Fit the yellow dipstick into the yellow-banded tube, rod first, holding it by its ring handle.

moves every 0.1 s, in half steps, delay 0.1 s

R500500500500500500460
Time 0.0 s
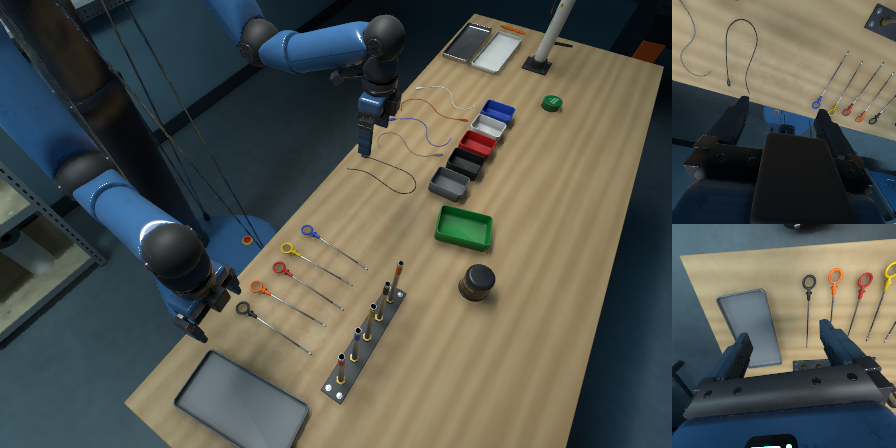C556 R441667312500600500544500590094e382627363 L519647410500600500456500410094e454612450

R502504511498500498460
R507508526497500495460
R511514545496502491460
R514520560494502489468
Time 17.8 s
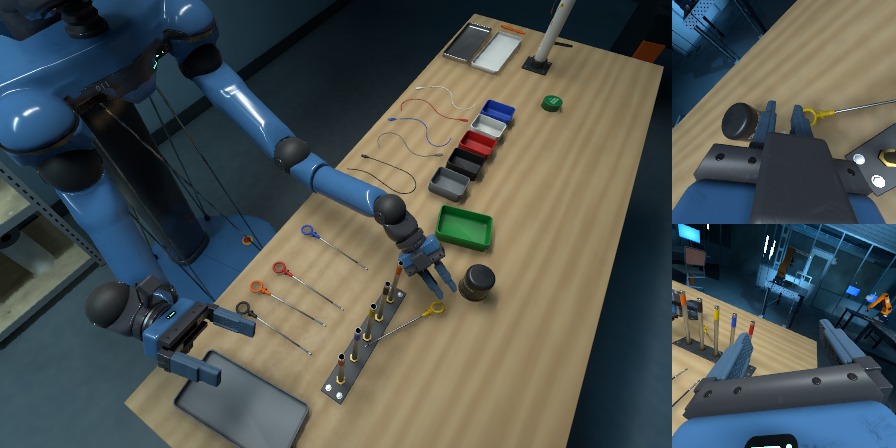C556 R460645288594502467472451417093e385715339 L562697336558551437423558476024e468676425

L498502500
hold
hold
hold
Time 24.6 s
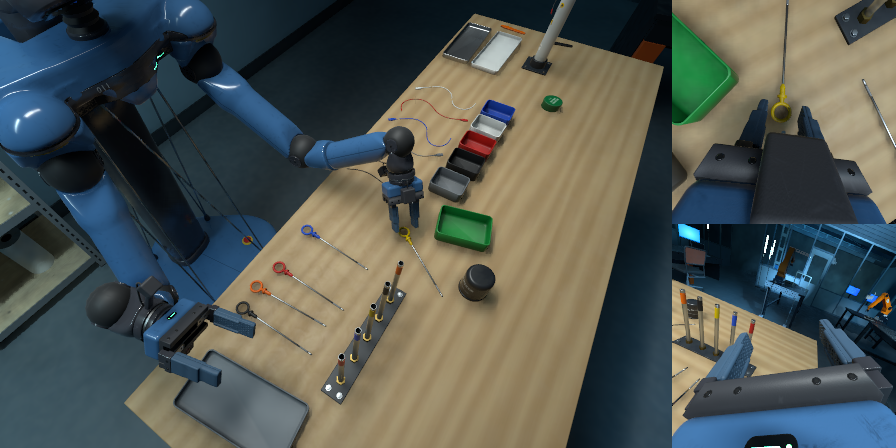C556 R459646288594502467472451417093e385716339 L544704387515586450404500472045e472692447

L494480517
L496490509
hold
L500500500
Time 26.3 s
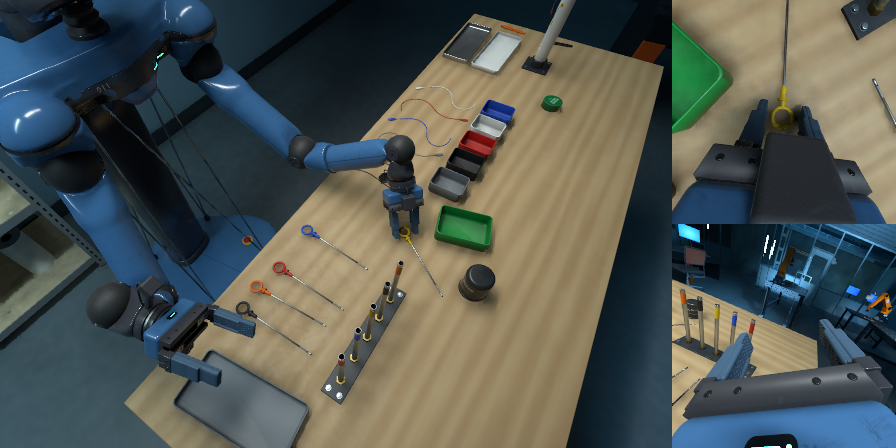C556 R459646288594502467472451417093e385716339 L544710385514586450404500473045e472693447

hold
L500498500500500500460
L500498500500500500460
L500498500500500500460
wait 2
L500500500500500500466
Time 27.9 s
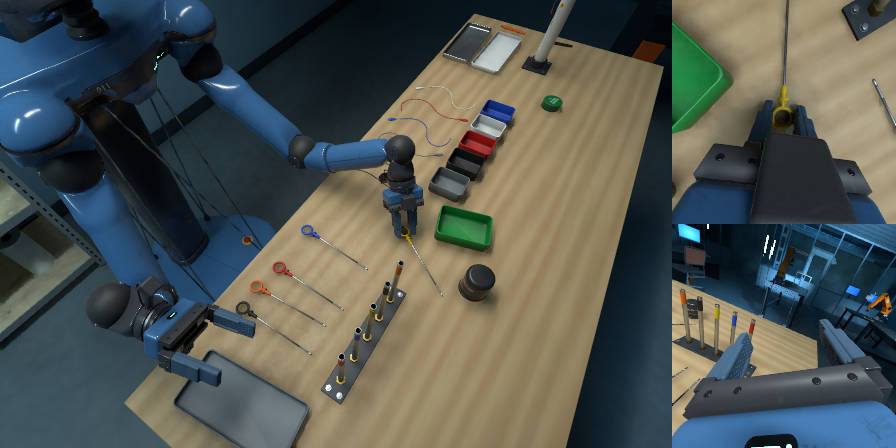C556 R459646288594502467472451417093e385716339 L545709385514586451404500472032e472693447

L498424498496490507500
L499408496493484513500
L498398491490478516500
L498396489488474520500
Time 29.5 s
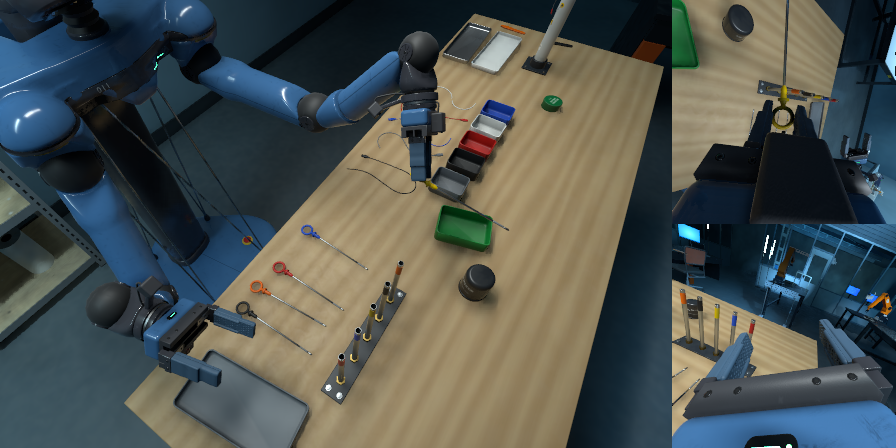C556 R459646288594502467472451417093e385716339 L540638371507573432458441431032e484649438

L488448469487476524500
L488452469489478524500
L486454468488478526500
L487458466488478526500
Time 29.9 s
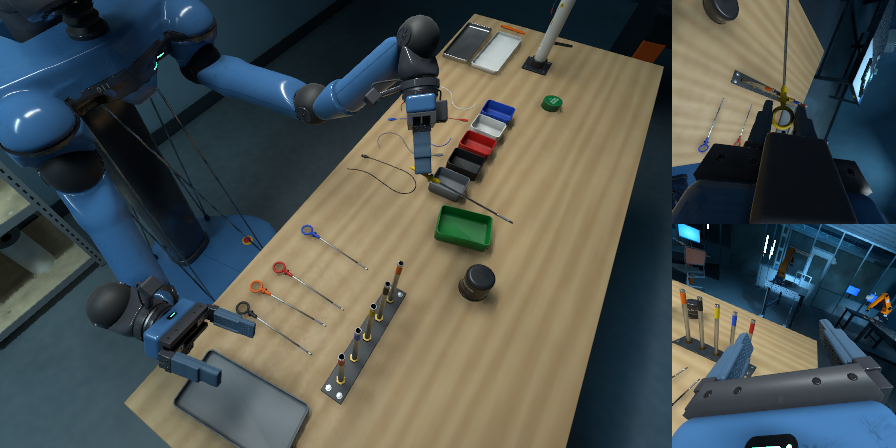C556 R459646288594502467472451417093e385716339 L537626364507568427483429432032e483641435

L487460466489476524500
L485464466489476524500
L485468464488478526500
L485472464488478526500
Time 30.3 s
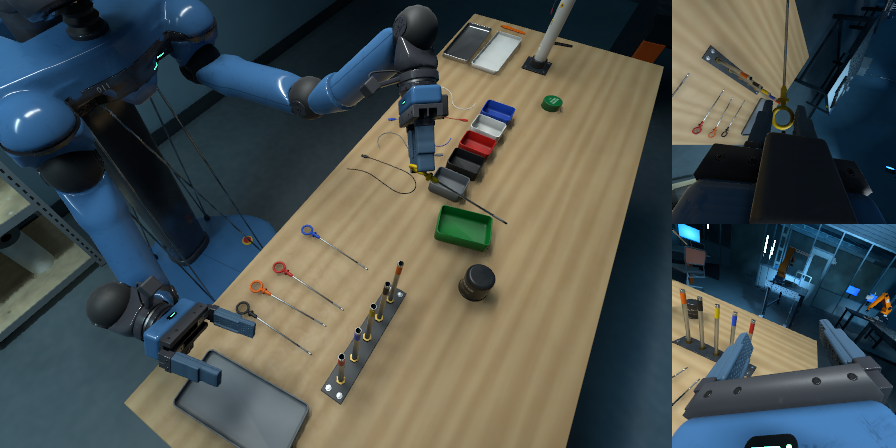C556 R459646288594502467472451417093e385716339 L534617356507563423510423437032e481635432

L485472466490478527500
L485474464490478527500
L485478464490478527500
L483482464490478527500
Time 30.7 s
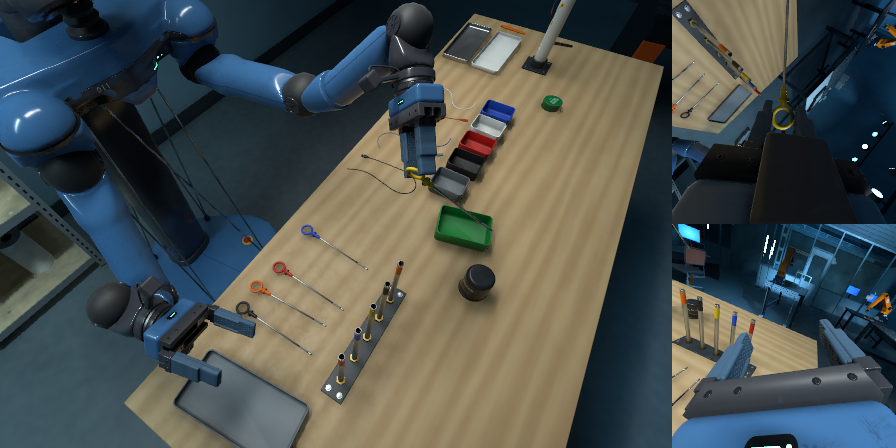C556 R459646288594502467472451417093e385716339 L531611348508559420536423447032e478631429

L483484464490478527500
L483486464492478527500
L483488464492478527500
L483490464492478527500
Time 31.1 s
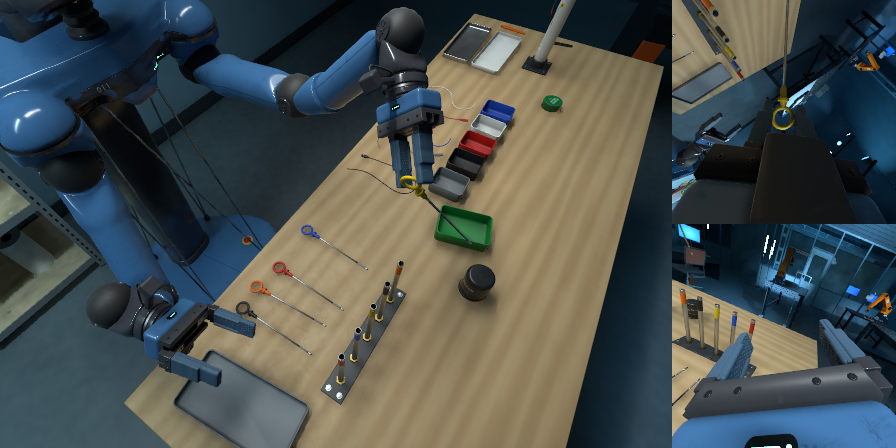C556 R459646288594502467472451417093e385716339 L527608340510556417560431460032e475629425

L483494464492478527500
L485496466492478527500
L485498466494478527500
L485498466494478527500
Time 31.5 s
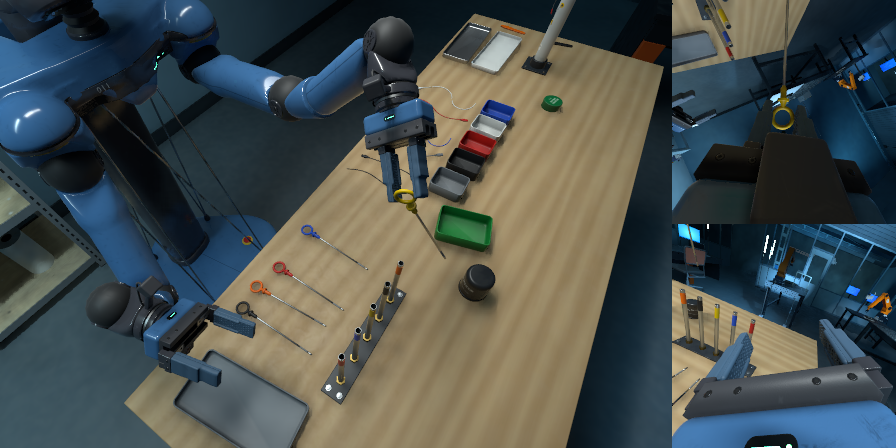C556 R459646288594502467472451417093e385716339 L524607332512553416579444476032e472628421

L483500466494478527500
L483506466495476525500
L483506466495476525500
L485508466496478528500
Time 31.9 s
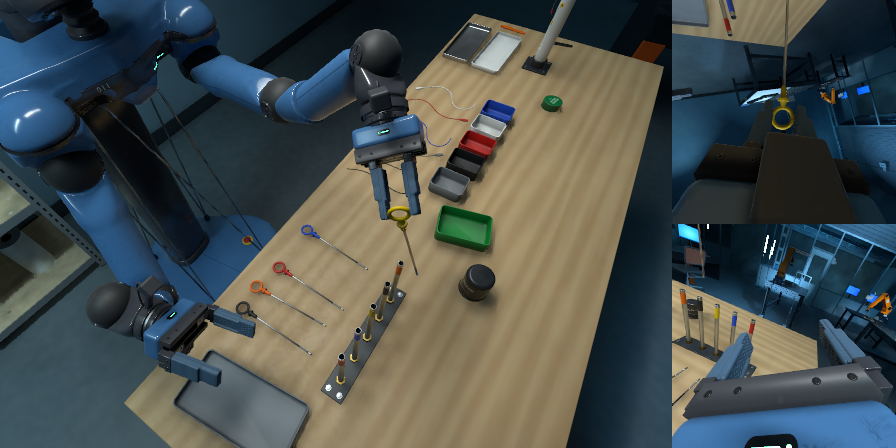C556 R459646288594502467472451417093e385716339 L520607324516553416592462493032e468627417

L485508466496478528500
L486508472495480523500
L488508479496484518500
L493508486499488512500
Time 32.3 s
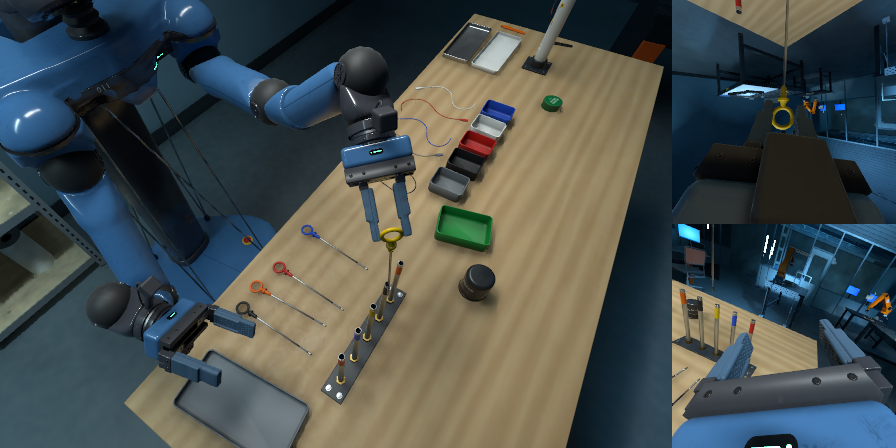C556 R459646288594502467472451417093e385716339 L517609317519554418598481510032e463625414

L494504490498492508500
L497502495499496504500
hold
hold
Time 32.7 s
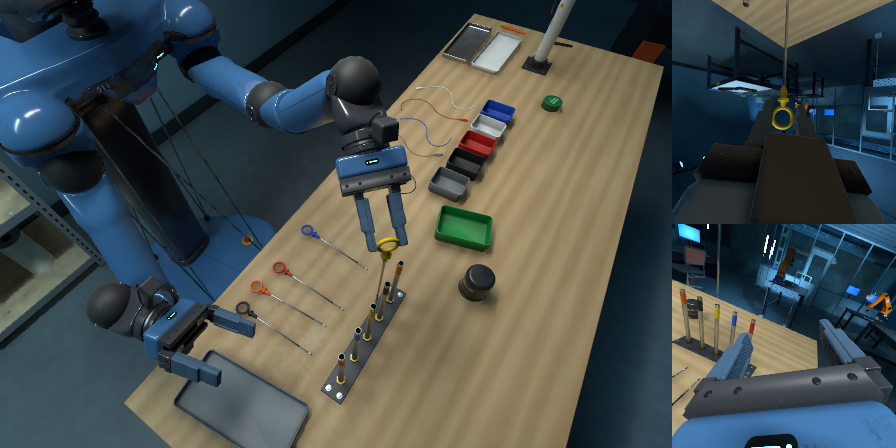C556 R459646288594502467472451417093e385716339 L516611314520554418598488516032e462625412

hold
L500504500500500502500
L500510502
L500512502
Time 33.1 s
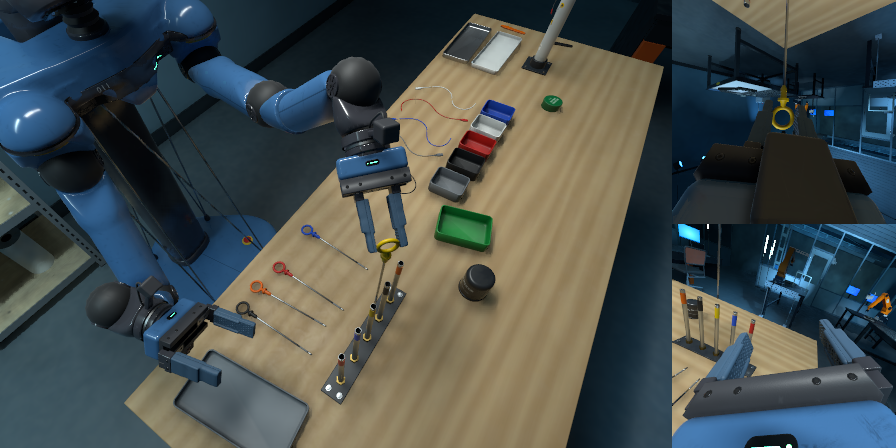C556 R459646288594502467472451417093e385716339 L516611314520554418598489516032e462625412

L500512500
L500512500
L500516502
L500522502
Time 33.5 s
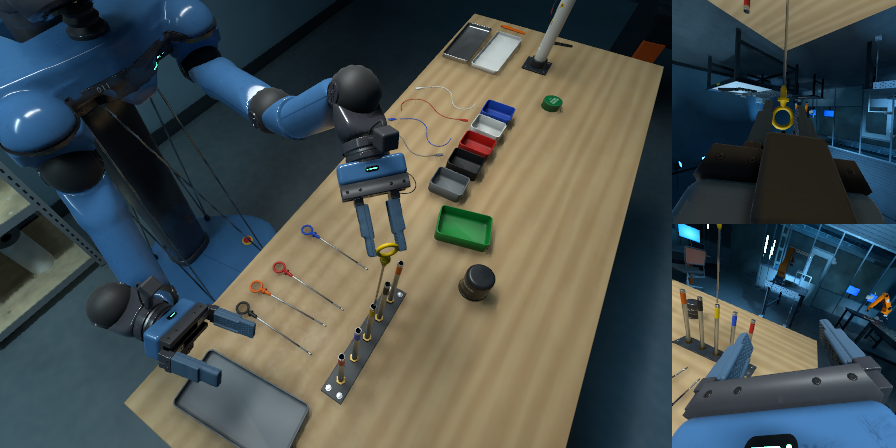C556 R459646288594502467472451417093e385716339 L516614314520554418598489516032e462629412

L500530500
L500542500
L500558500
L500574500
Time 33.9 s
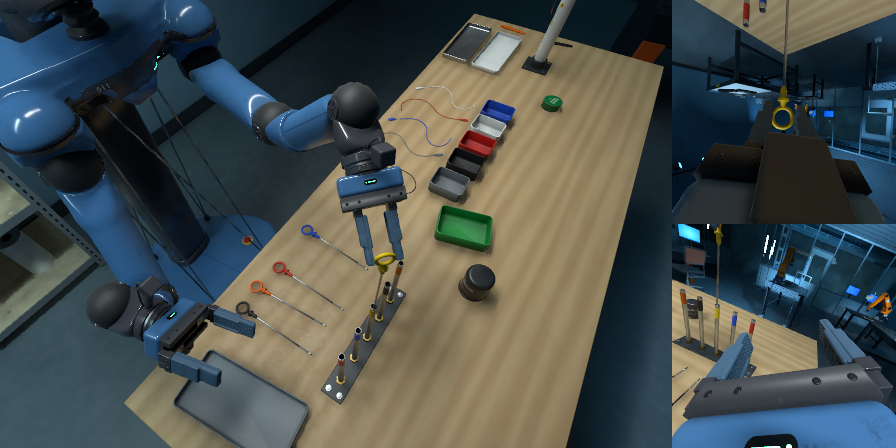C556 R459646288594502467472451417093e385716339 L516623315520554418598489517032e463637411

L500584500
L500588500
L498588500
L498582502
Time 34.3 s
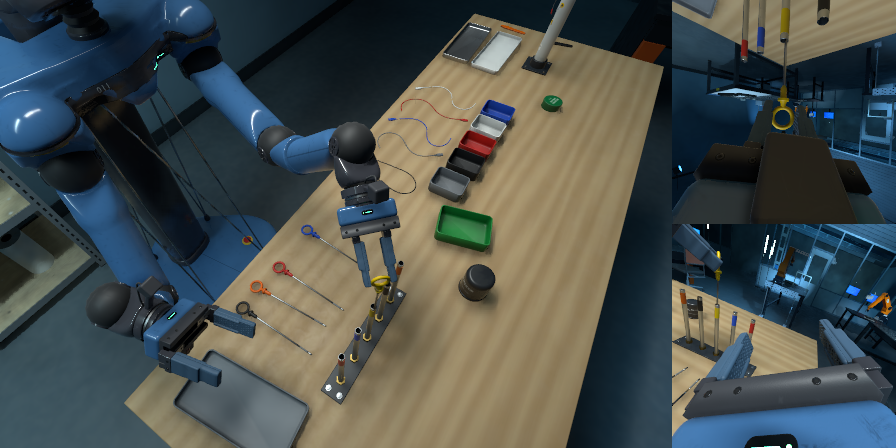C556 R459646288594502467472451417093e385716339 L516642314520554418598489516032e463654412

L500572502
L500554500
L500534500
L498522500
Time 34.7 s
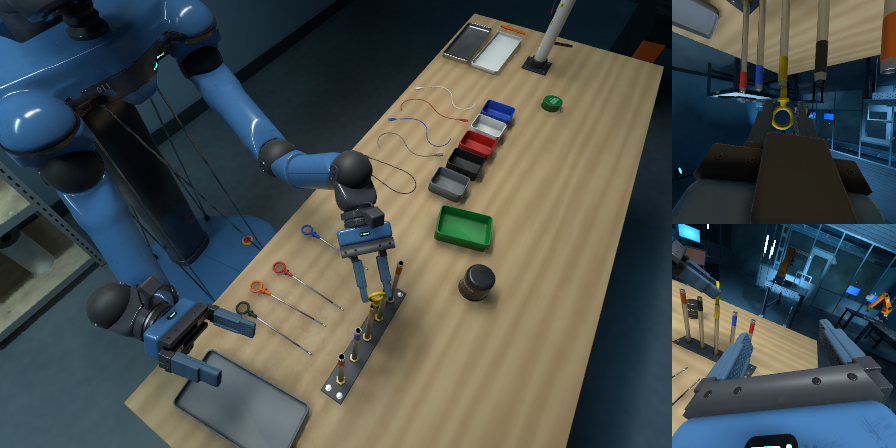C556 R459646288594502467472451417093e385716339 L516656314519554418598489516032e461666414

L504520501
L502512500
L502508502
hold
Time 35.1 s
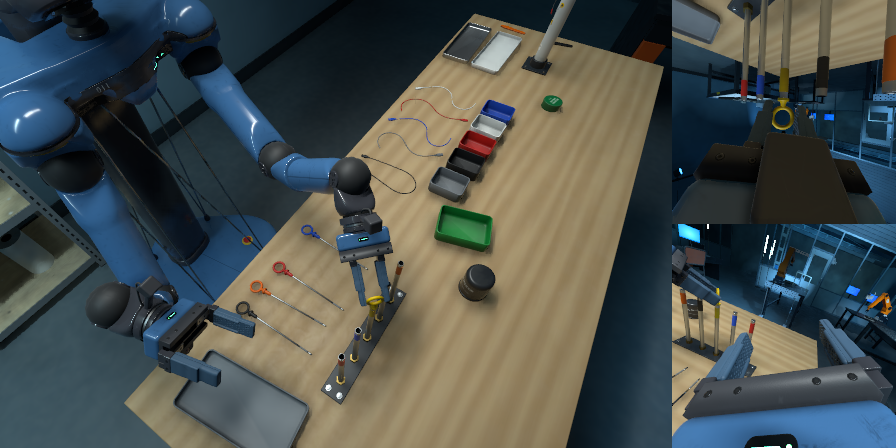C556 R459646288594502467472451417093e385716339 L515659314520554418598489516032e460669414

hold
L504504501502500500524
hold
hold
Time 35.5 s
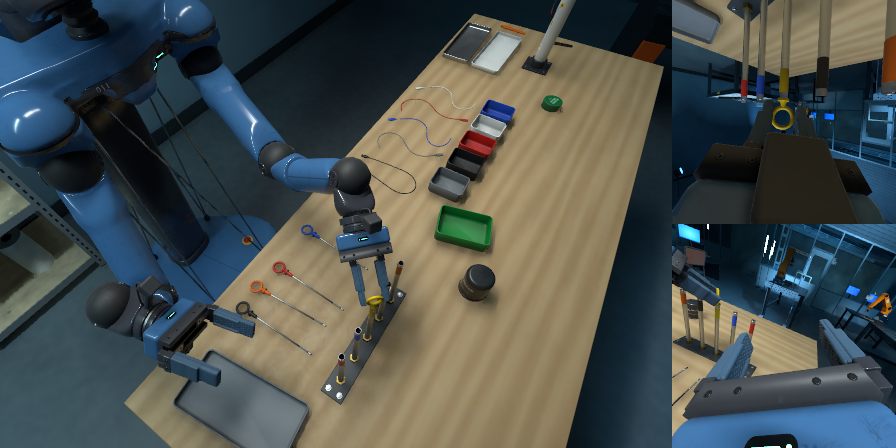C556 R459646288594502467472451417093e385716339 L515659314519554418598489516032e460669415

hold
hold
hold
L497494503
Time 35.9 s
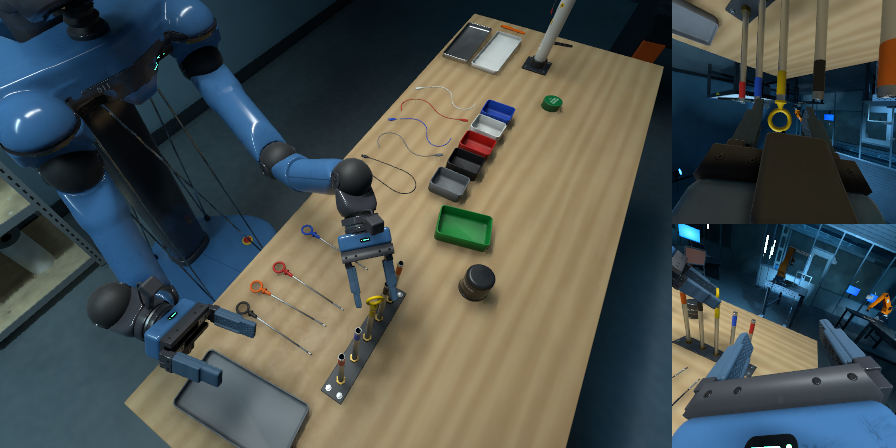C556 R460646288594502467472451417093e385716339 L516660315520555419598489516056e460669415

L495484513
R500500500 L492470527
L488454545
L485440558
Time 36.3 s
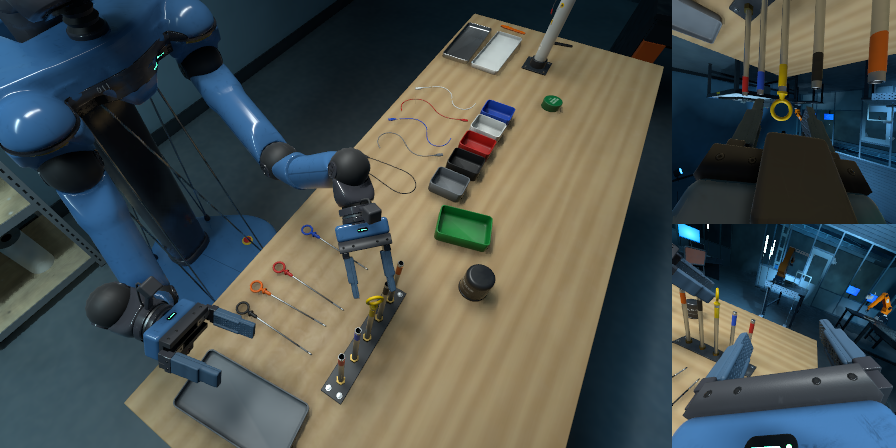C556 R459646288594502467472451417093e385716339 L515655319520555419598489516056e461670415

L485436562
L485438558
L488450546
L491464531
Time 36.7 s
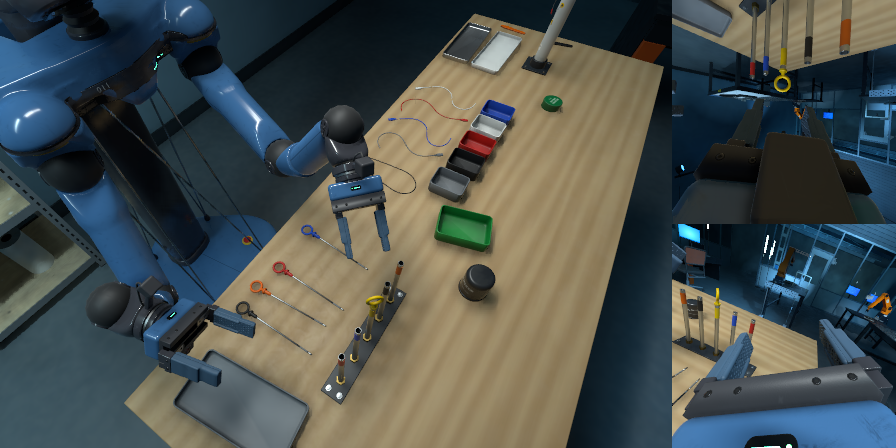C556 R459646288594502467472451417093e385716339 L512642332520554418598489516056e463670418

L495482515
L499494506
hold
hold
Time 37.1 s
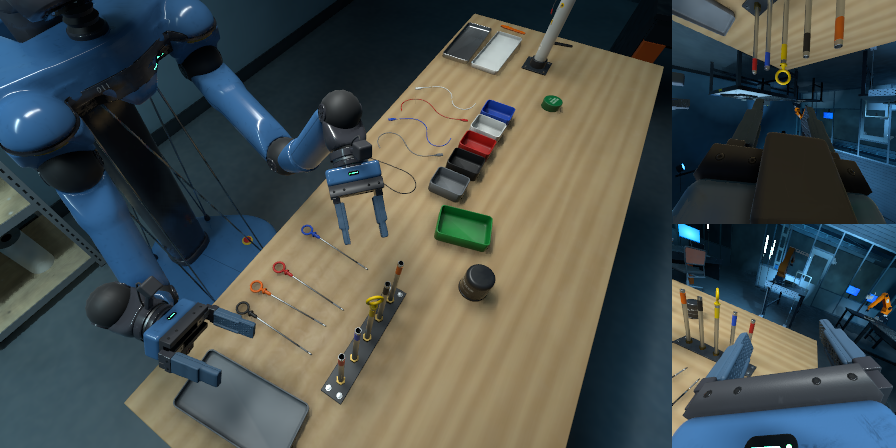C556 R459646288594502467472451417093e385716339 L511638335520555419598489516056e465669418

hold
hold
hold
hold
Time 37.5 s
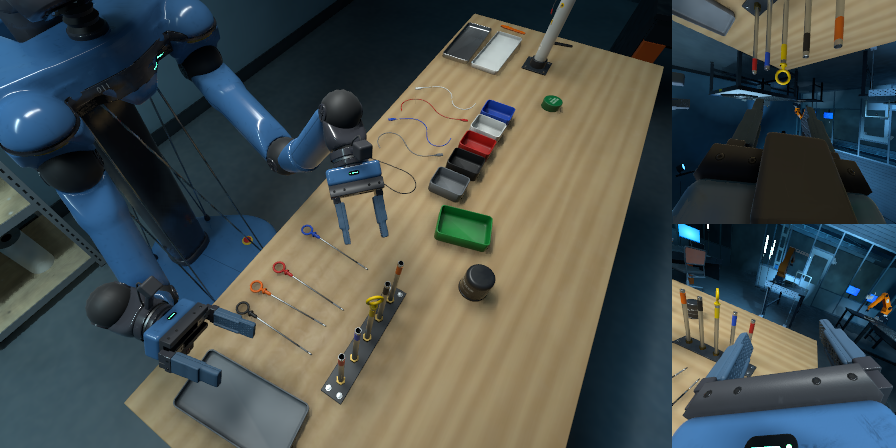C556 R459646288594502467472451417093e385716339 L511638335520555419598489516056e465669418

hold
hold
hold
hold
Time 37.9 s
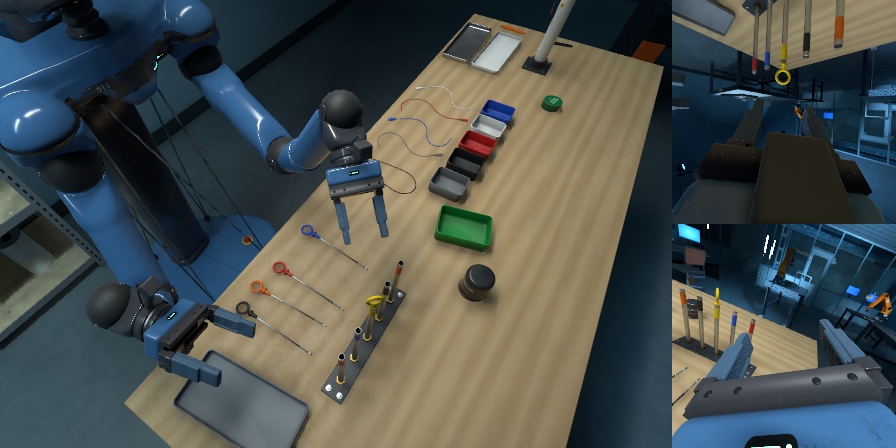C556 R459646288594502467472451417093e385716339 L511638335520555419598489516056e465669418

done
